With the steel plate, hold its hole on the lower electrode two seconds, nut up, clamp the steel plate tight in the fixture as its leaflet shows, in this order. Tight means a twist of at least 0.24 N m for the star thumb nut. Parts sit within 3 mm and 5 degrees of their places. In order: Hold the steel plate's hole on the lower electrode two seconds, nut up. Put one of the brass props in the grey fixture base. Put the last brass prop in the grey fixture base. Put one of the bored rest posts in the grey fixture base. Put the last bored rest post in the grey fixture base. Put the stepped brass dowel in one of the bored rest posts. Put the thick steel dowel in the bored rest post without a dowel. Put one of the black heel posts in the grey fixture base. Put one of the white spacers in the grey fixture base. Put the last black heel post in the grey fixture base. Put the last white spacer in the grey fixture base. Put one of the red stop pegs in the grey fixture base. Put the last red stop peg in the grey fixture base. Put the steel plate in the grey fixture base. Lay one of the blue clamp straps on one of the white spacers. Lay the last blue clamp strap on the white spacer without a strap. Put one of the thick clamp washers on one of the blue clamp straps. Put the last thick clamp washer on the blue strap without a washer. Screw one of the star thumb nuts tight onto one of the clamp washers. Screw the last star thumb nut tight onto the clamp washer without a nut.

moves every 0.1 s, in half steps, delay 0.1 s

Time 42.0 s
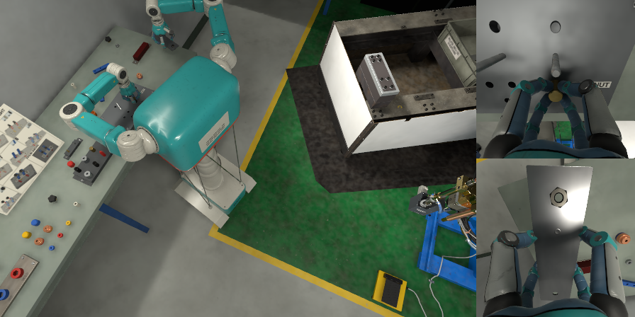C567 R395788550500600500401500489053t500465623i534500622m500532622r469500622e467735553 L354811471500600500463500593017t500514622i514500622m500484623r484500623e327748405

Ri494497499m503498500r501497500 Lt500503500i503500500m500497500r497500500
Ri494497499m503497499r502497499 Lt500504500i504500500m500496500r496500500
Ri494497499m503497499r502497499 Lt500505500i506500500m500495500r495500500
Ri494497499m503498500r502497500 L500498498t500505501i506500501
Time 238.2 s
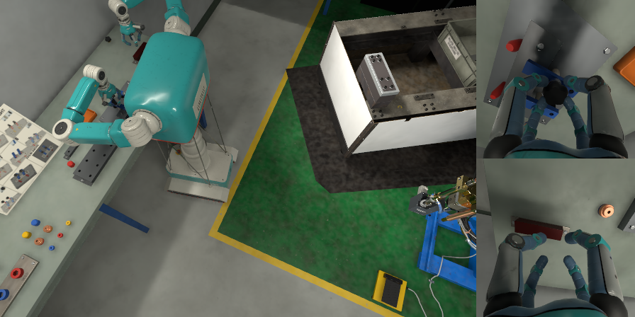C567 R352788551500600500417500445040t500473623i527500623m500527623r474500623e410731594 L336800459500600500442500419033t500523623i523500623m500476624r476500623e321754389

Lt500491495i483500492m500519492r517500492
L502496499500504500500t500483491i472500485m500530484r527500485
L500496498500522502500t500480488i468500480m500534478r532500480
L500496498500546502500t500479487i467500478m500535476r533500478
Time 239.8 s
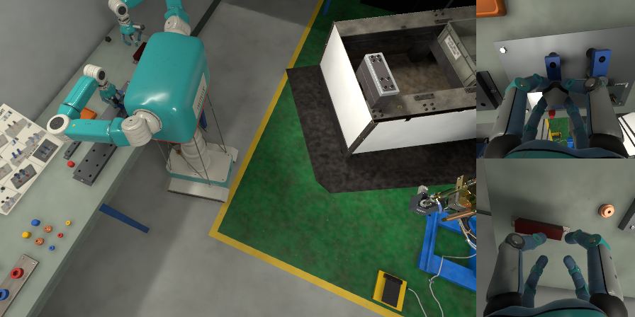C567 R352788551500600500417500445040t500473623i527500623m500527623r474500623e410731594 L336800459500600500495500600028t500520622i520500622m500479623r479500622e320746389

L501496496500620500500
L501496496500620500500
L501496496502620500500
L499496496502618500500
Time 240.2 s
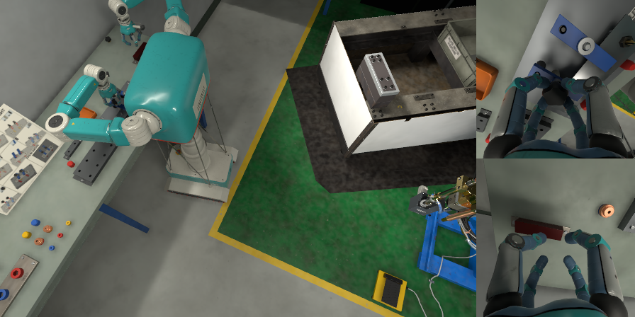C567 R352788551500600500417500445040t500473623i527500623m500527623r474500623e410731594 L336800459500600500582500557028t500520622i521500622m500479622r479500622e320744389

L499496496502618500500
L499496496500618502500
L499496496500620502500
L499496498500620500500t500480488r532500479
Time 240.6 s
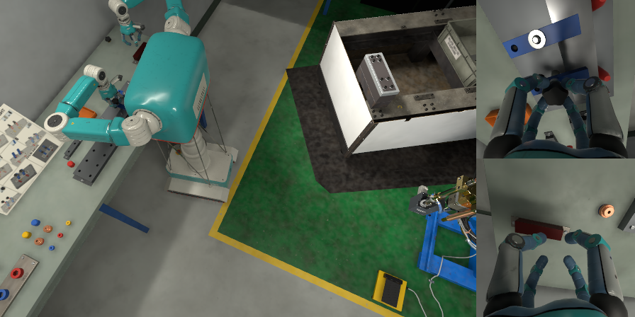C567 R352788551500600500417500445040t500473623i527500623m500527623r474500623e410731594 L336800459499600500599501483028t500520622i521500622m500479623r479500622e320742389

L499496498500618500500
L499496498502618500500
L499496498502620500500
L500496498500614500500t500485492i474500486m500527485r526500486
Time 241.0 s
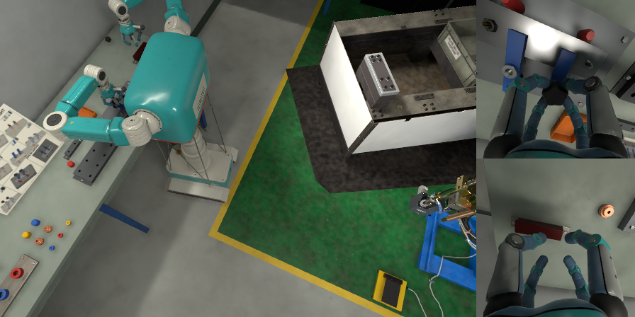C567 R352788551500600500417500445040t500473623i527500623m500527623r474500623e410731594 L336800459500600501538501408028t500520621i521500622m500478623r479500622e320741389

L500496498500586502500t500495498i490500496m500510496r509500496
L500496498500550500500t500501500i501500500m500499500r499500500
L500496498500504500500t500502500i502500500m500498500r498500500
L500496498500462500500t500503500i503500500m500498500r497500500
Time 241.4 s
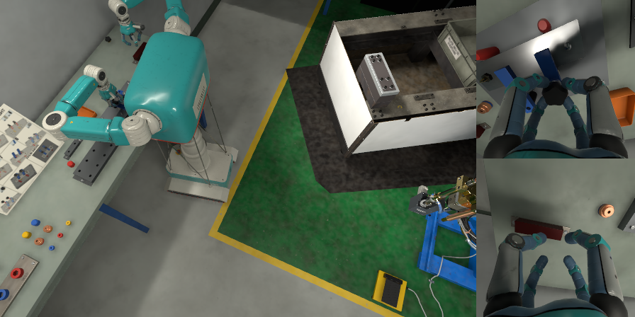C567 R352788551500600500417500445040t500473623i527500623m500527623r474500623e410731594 L336800459500600500498500400032t500521622i523500623m500476623r477500623e320740389

L500496500500424500500t500504500i503500500m500497500r497500500
L502496500498398500500t500505501i505500500m500495500r495500500
L502498500498386500500t500505501i505500500
L502498500500384500500i504500500m500497500
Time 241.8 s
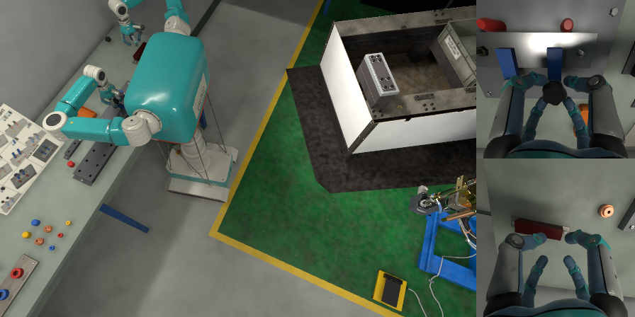C567 R352788551500600500417500445040t500473623i527500623m500527623r474500623e410731594 L336800459500600500556500417040t500526622i527500623m500472623r473500623e320741389

L502496500500386500500r498500501
L502496500500386498500t500502500
L502496500500384498500
L502496499500384500500
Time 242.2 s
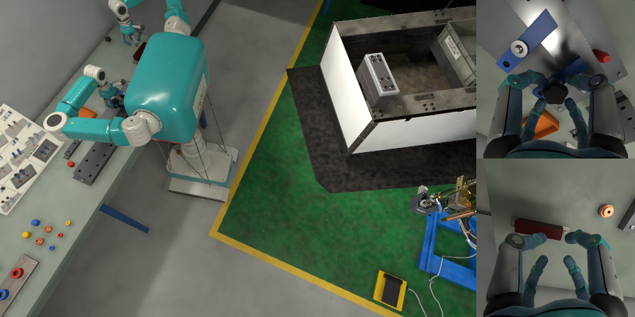C567 R352788551500600500417500445040t500473623i527500623m500527623r474500623e410731594 L336800459500600500599500490045t500529623i530500623m500470623r471500623e320743389

L502496499498384500500
L502496500498386500500
L500496500500386500500
L500496500500384500500
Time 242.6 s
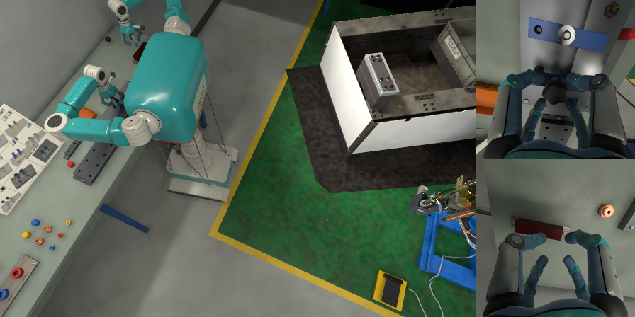C567 R352788551500600500417500445040t500473623i527500623m500527623r474500623e410731594 L336800459500600500571500570046t500530623i530500623m500470623r470500624e320744389

L502496499500384500500
L502498500500386500500e502518500
L502498500500386500500
L502496499499384498500
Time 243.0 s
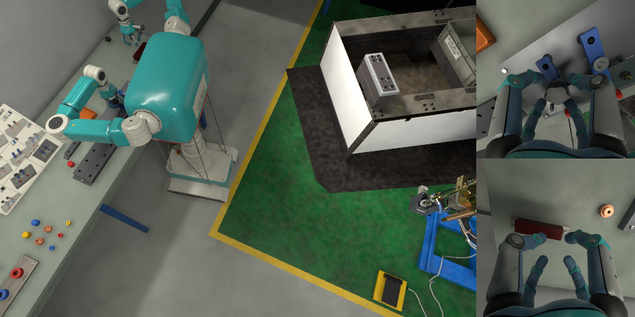C567 R352788551500600500417500445040t500473623i527500623m500527623r474500623e410731594 L336800459500600500492500600046t500530623i530500623m500470623r470500624e320747389

L502496499499384498500
L500496500500384500500
L500496500500384500500
L502496500498384500500
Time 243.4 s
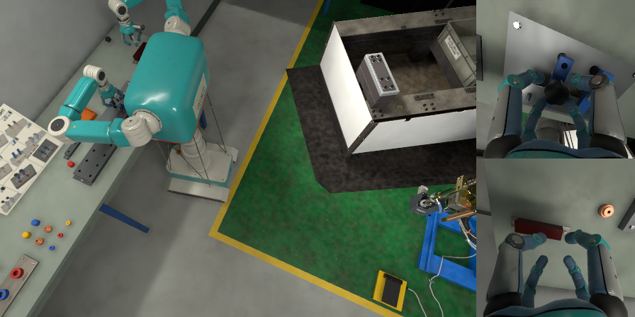C567 R352788551500600500417500445040t500473623i527500623m500527623r474500623e410731594 L336800459500600500418500557046t500530623i530500623m500470623r470500624e320749388

L502498500498384500500
L502498500500386500500
L502496499500386500500
L502496499500390498500t500497501i496500501m500504500r505500500
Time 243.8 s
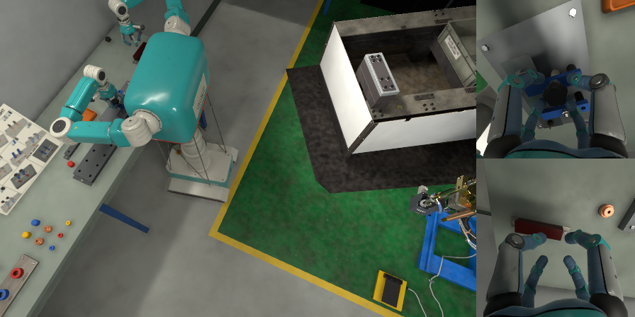C567 R352788551500600500417500445040t500473623i527500623m500527623r474500623e410731594 L336800459499600500404499473046t500530623i530500623m500470623r470500624e321752389

L502496500500416498500t500489501i489500501m500512500r512500500
L500496500498448500500t500489500i488500500
L500496500498476500500t500494499i493500499m500506499r506500499
L500498498500492500500t500495498i493500497m500509497r509500497
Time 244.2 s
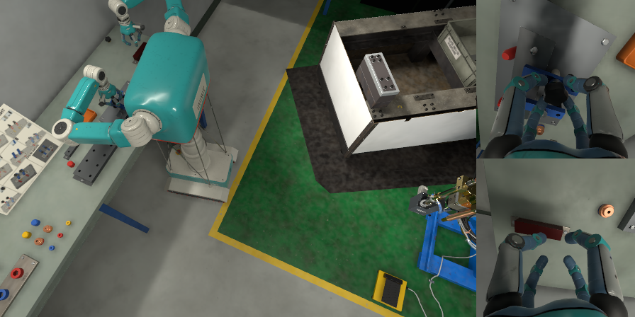C567 R352788551500600500417500445040t500473623i527500623m500527623r474500623e410731594 L336800459500600500432500427032t500522624i522500624m500476624r477500625e321753389

L500498498t500486493i481500490m500522489r522500489
Lt500482491i476500487m500526486r526500485
L500496500500504500500t500480489i473500484m500530482r530500482
L500496500500524500500t500478487i470500481m500533479r533500478
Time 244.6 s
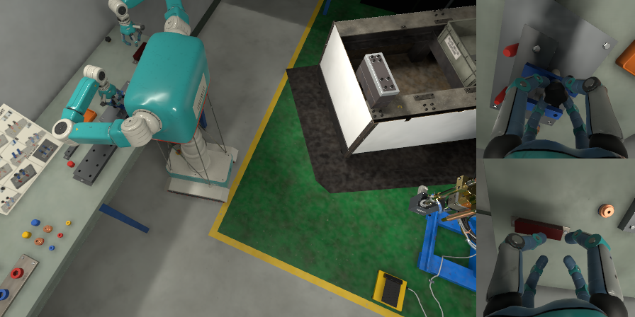C567 R352788551500600500417500445040t500473623i527500623m500527623r474500623e410731594 L336800459500600500432500427030t500521623i520500623m500477623r479500623e321754389

L500494500500546502500t500479488i471500482m500532480r531500480
L500494500500572502500t500482491i475500486m500528484r528500484
L500494500502594500500t500480490i473500484m500530482r530500482
L500494498502602500500t500481490i474500485m500529483r529500483
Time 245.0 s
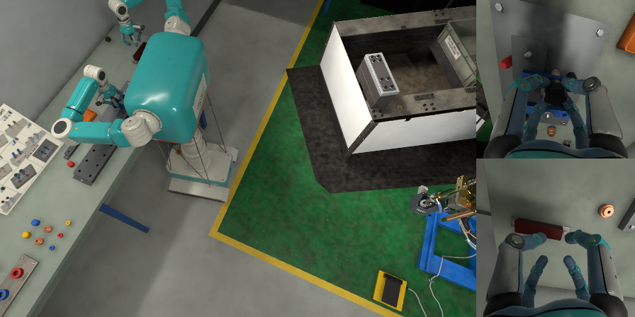C567 R352788551500600500417500445040t500473623i527500623m500527623r474500623e410731594 L336800459500600500404500470029t500520623i520500623m500478623r479500623e321752389

L502496499500604502500t500479488i471500482m499532480r532500480
L502496499500604502500t500477486i469500479m499535477r535500476
L502494499500604500500t500475485i466500477m499537474r537500473
L502494499502604500500m499537474
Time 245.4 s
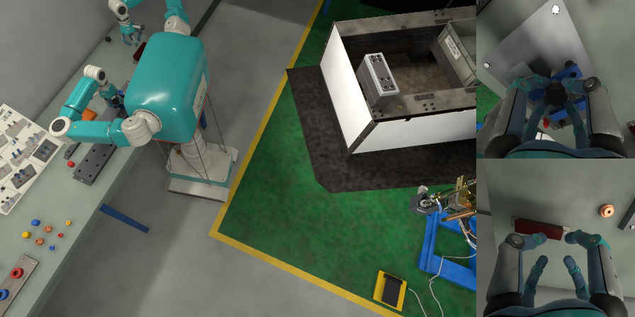C567 R352788551500600500417500445040t500473623i527500623m500527623r474500623e410731594 L336800459500600500407500538029t500520623i520500622m500478623r479500623e320749389

L502496499501604502500t500474484m499537474
L502494499501604502500m499537474
L502494499500604500500
L503496497500604500500
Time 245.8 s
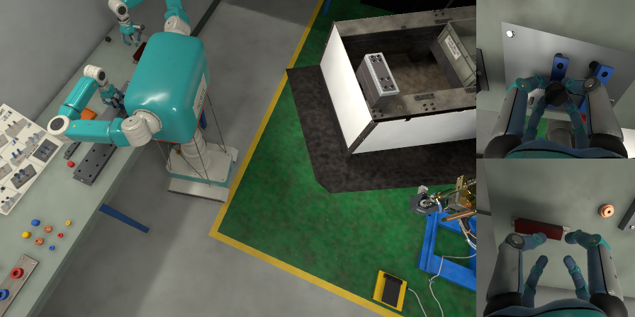C567 R352788551500600500417500445040t500473623i527500623m500527623r474500623e410731594 L336800459500600500462500592029t500520623i520500622m500478623r479500623e320747389

L503494497501602502500
L503494497501594502500m499536474r537499473
L501494496500586500500m499536475r537499473
L501494496500582500500m499536475r537499473
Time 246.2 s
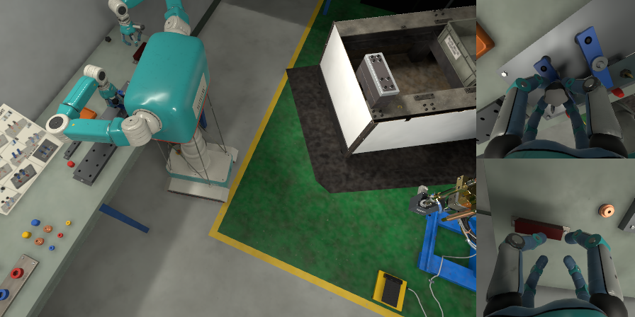C567 R352788551500600500417500445040t500473623i527500623m500527623r474500623e410731594 L336800459500600500542500591029t500521623i520500622m500478623r479500623e320745389

L501494496500582502500i467499477m499536474
L501494496500582502500i467499477m498537474
L501494496500580500500i467499477m498537474
L499494496502580500500i467499477m498537474
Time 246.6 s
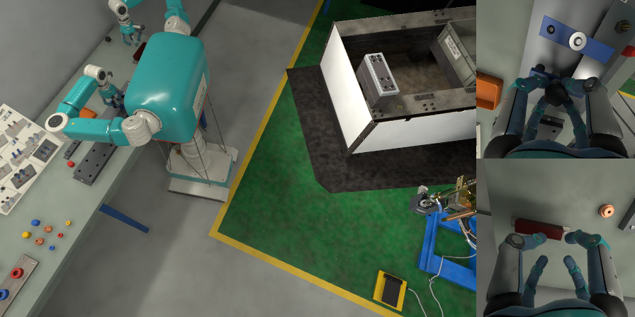C567 R352788551500600500417500445040t500473623i527500623m500527623r474500623e410731594 L336800459500600500583500556029t500520623i520500622m500478623r479500623e320744389

L499494496502582500500i467499477m498537474r537499472
L499494496500582502500i467499477m498537474r537499472
L499494496500582502500i467499477m498537474
L499494496500584500500i466499477m498537474r537499473
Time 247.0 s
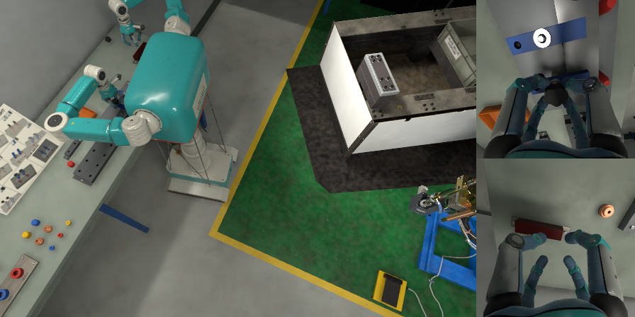C567 R352788551500600500417500445040t500473623i527500623m500527623r474500623e410731594 L336800459500600500600500499029t500521623i520500622m500478623r479500623e320742389

L499494496500584500500i466499477m498537474r537499473
L499494496502582500500i466499477m498537474r537499473
L499494496502580500500i466499477m498537474r537499473
L499494498500562502500i466499477m498537474r537499473
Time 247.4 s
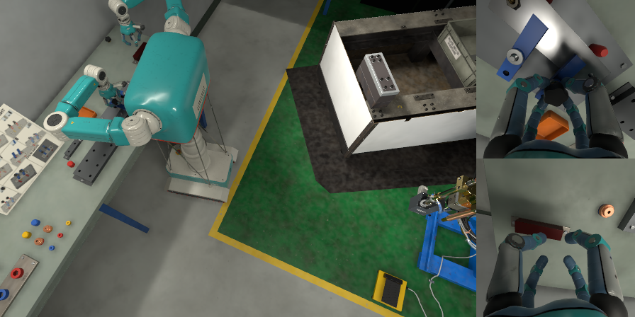C567 R352788551500600500417500445040t500473623i527500623m500527623r474500623e410731594 L336800459500600501577500436029t500520623i520500623m500478623r479500623e320742389

L500498498500496500500i466499476m498537474r537499473
Li466499476m498537474r537499473
Li466499476m498537474r537499473
Li466499476m498537474r537499473
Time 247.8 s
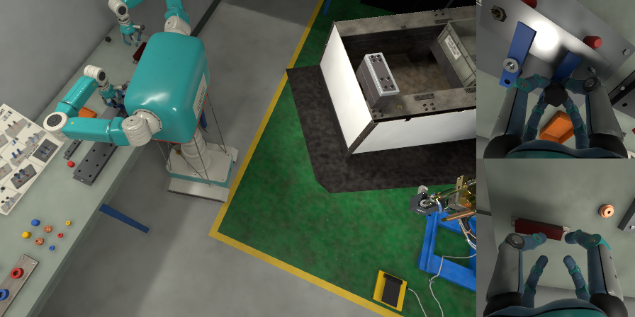C567 R352788551500600500417500445040t500473623i527500623m500527623r474500623e410731594 L336800459500600501578500437029t500520623i520500623m500478623r479500623e320742389

Li466499476m498537474r537499473
Rt500498500i502500500m500502500r498500500 Lt500476486i469499480m498534478r534499477
R494498515500502500500t500496500i504500500m500504500r496500500 Lt500489495i484499493m499517492r517499492
R483498537t500497500 Lt500501500i500500501m500500501r500500501
R469496563500506500500i502500500 L500496498t500502500i501500500m500499500r498500500
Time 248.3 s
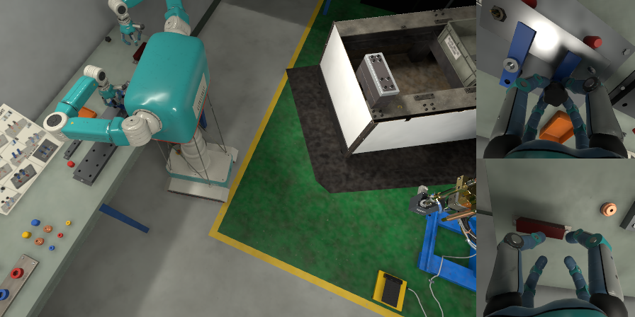C567 R349788557500600500416500446046t500470623i530500623m500530623r471500623e411731594 L336800459500600501578500437032t500522623i522500624m500476624r478500624e320742389

R457496587500508500500m500501500 Lt500503500i502500500m500498500r498500500
R451496606500508500500 L502496500t500503500i503500499m500497499r497500499
R447498613502508500500 L502494500t500507499i507500499m500493499r493500499
R447500613502510500500 L502480500t500506500i508500499m500494500r493500500
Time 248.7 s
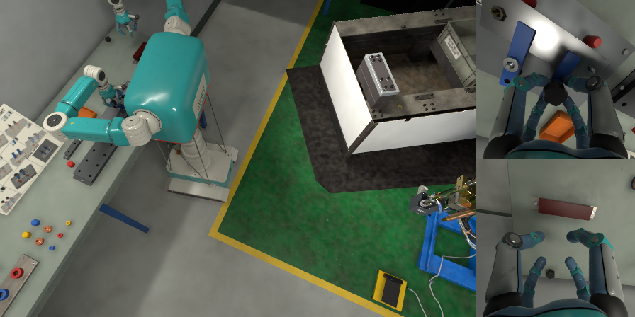C567 R338788580500600500412500452047t500470623i530500623m500530623r470500623e410732594 L336799459500600500578500437042t500528623i527500623m500472623r473500623e320741389

R447502611501510502500 L500464498t500501500i502500500m500500501r499500500
R463538578501510502500 L500454492500484500500m500503500
R487584530502510500500 L498448483500460500500m500503500r502500500
R500594502502508500500 L493454459498438500500
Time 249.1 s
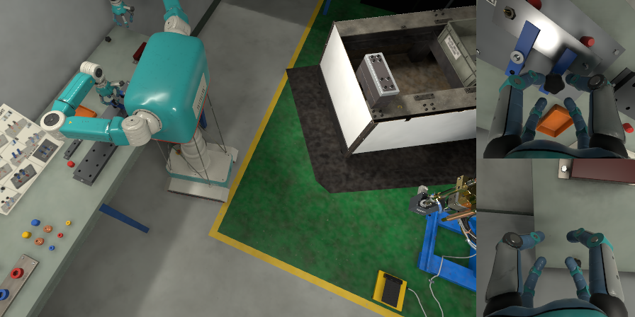C567 R332798594500600500409500458047t500470623i530500623m500530623r470500623e404739593 L336791457500600501586500449041t500527623i528500623m500473623r473500623e319736387

R502574499e494526499 L485462433498422500500i499500500
R502542499500504502500 L481474413500414500500
R500512498500502502500 L479486407500410500500
L479494405499408498500
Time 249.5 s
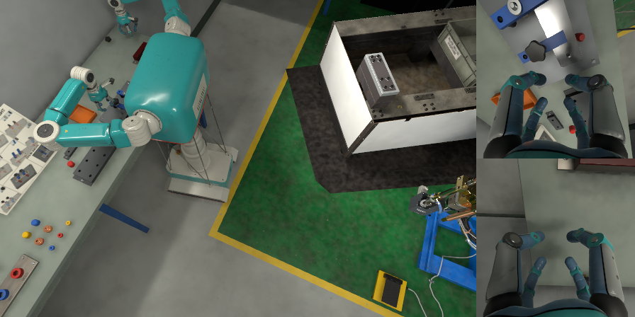C567 R332809594500600500408500460047t500470623i530500623m500530623r470500623e403743593 L331786437500600501598500519041t500527623i527500623m500473623r473500623e320733368

R502496499 L479498407499408498500
L477496404498408500500
L477496404498408500500e542480407
L479496405498408500500
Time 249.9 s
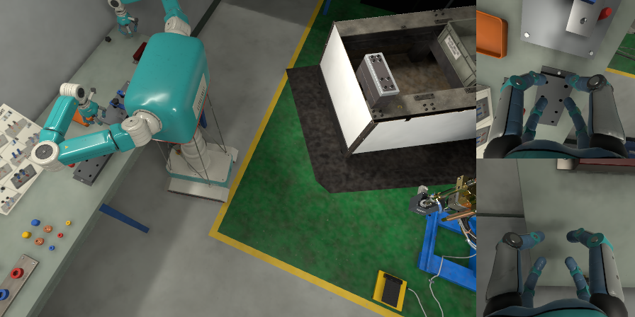C567 R332809594500600500408500460047t500470623i530500623m500530623r470500623e403743593 L326786419500600500569500572041t500527623i527500623m500473623r473500623e328731347

L479496407500408500500
L477498406500408500500
L477498404498408500500
L478498409498410500500
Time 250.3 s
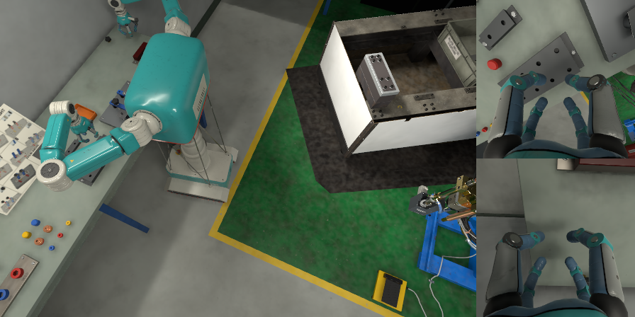C567 R332809594500600500408500460047t500470623i530500623m500530623r470500623e403743593 L320786395500600500496500600041t500527623i527500623m500473623r473500623e341728328

L479500413500414500500e562480445
L483506424500426500500
L487514441500440500500
L493512468498462500500
